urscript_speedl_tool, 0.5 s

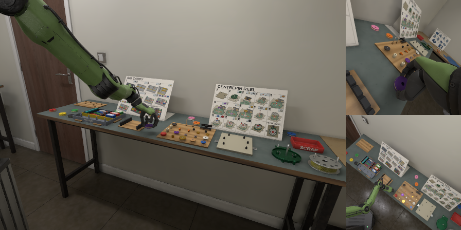R -125 401 988, 2 100 0, 100 -2 -5, 40, tips 15 19 124, 24 74 125, 7 75 125, -10 41 58. Base. Camera 455, 1 32 95, 100 -3 0

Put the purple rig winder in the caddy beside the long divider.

speedl(in_tool([-0.071, -0.085, -0.036, -0.03, -0.02, 0.67]), a=5)
rq_move(188)
set_thumb([0.000, 0.000, 0.000])
set_index([0.000, 0.000, 0.000])
set_middle([0.000, 0.000, 0.000])
set_ring([0.000, 0.005, -0.005])
set_base([0.000, 0.000, 0.000])
